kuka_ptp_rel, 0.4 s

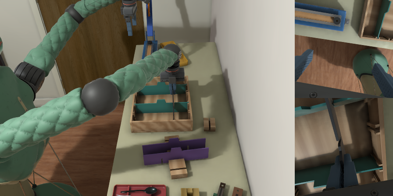R joints 114 -7 -111 73 -60 76 -24, 756 317 97, 0 0 -100, 100 9 0, 3. L joints 150 80 -117 113 111 -115 35, 542 550 320, 0 0 -100, 0 -100 0, 110. Torso joints 463. Camera 863 -846 977, -16 77 -61, 99 14 -8

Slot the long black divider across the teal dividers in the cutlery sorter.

R: PTP_REL {A1 -0.54, A2 0.03, A3 -0.27, A4 0.36, A5 -0.54, A6 -0.56, A7 -0.12}
R: GRIP(0.3)
